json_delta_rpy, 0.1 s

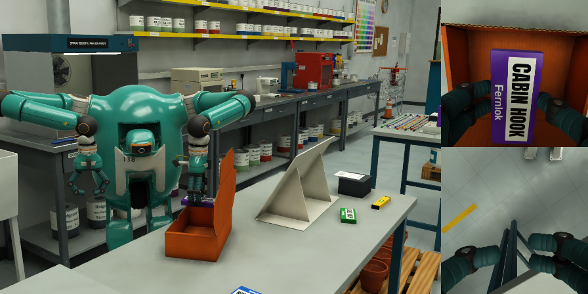R 371 -194 936, 0 -2 -100, -10 99 -2, 26, tips 0 -22 130, 12 21 131, -12 21 131. L 547 145 956, -1 0 -100, -89 45 1, 44, tips 0 31 145, 12 -30 146, -12 -30 146. Base. Camera 1859 -138 1438, -94 25 -23, 26 97 1

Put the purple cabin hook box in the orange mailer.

{"right": {"grip": 0.21}, "left": {"position": {"x": 8.1, "y": -1.6, "z": -16.0}, "grip": 0.23}}
